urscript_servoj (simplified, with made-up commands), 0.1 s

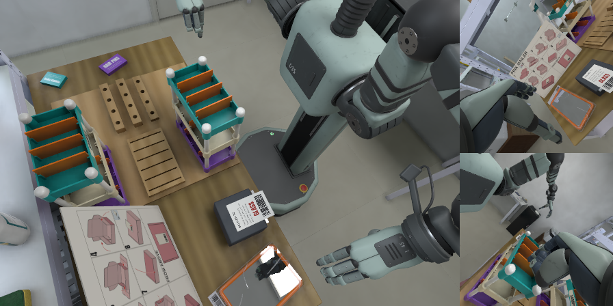R joints 141 53 70 102 38 -63 -87, 395 -119 1139, -7 26 -96, -5 96 26, 0, tips 18 37 68, 15 41 105, 5 37 62, -8 34 56. L joints 160 -3 -86 109 -76 -30 -18, 341 446 1119, 0 0 -100, -100 0 0, 81, tips 13 10 103, 18 -89 104, 3 -89 105, -11 -90 102. Torso joints 651. Base. Camera 575 385 1576, -24 -37 -90, -91 41 8
right: servoj([2.4548, 0.9200, 1.2294, 1.7861, 0.6697, -1.0926, -1.5210])
right: rq_move(255)
right: set_thumb([0.018, 0.037, 0.068])
right: set_index([0.015, 0.041, 0.105])
right: set_middle([0.005, 0.037, 0.062])
right: set_ring([-0.008, 0.034, 0.056])
left: servoj([2.7949, -0.0500, -1.4991, 1.9000, -1.3294, -0.5304, -0.3226])
left: rq_move(0)
left: set_thumb([0.013, 0.010, 0.103])
left: set_index([0.018, -0.089, 0.104])
left: set_middle([0.003, -0.089, 0.105])
left: set_ring([-0.011, -0.090, 0.102])
set_torso([0.651])
set_base([0.000, 0.000, 0.0000])

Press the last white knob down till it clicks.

right: servoj([2.5805, 0.9396, 1.0641, 1.6768, 0.7692, -1.2458, -1.7053])
right: set_index([0.015, 0.040, 0.105])
right: set_ring([-0.008, 0.034, 0.055])
left: servoj([2.7942, -0.0502, -1.4992, 1.9009, -1.3289, -0.5296, -0.3237])
set_base([0.000, 0.000, -0.0001])
